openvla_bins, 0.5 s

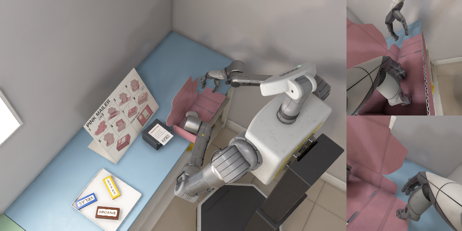R 204 -156 2077, -19 66 73, -85 -48 21, 50, tips 13 18 134, 25 84 135, 7 83 135, -11 84 131. L 111 57 1996, 0 52 85, -4 85 -52, 50, tips 13 -17 134, 25 -83 136, 7 -84 135, -12 -84 131. Base. Camera 2527, 1 -53 -85

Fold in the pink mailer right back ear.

109 149 125 131 128 128 122 128 128 128 128 128 128 128 128 128 128 128 128 128 128 128 128 128 128 143 129 127 128 128 127 127 128 128 127 128 128 128 128 128 128
